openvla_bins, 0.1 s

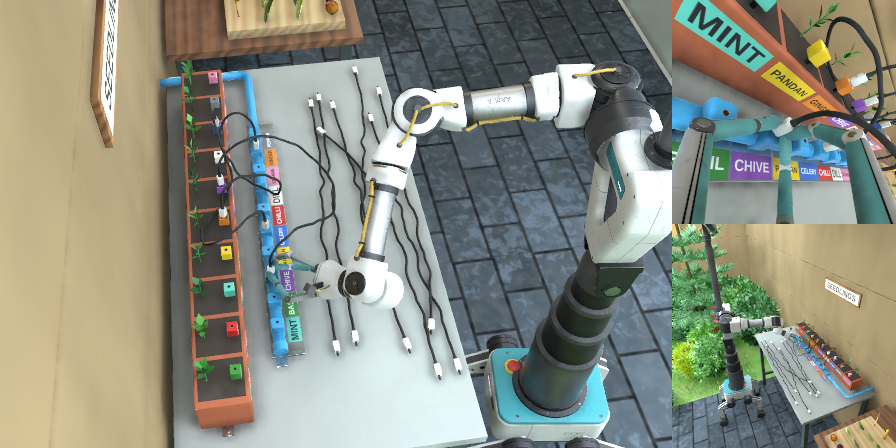R -147 103 1749, -82 -11 56, 28 -93 23, 9, tips 0 -10 196, -5 10 193, -9 7 197. Base. Camera 2294, 0 -62 -78

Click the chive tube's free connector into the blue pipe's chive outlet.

127 125 123 128 128 128 106 128 124 132 131 130 132 125 130 133 128 128 128
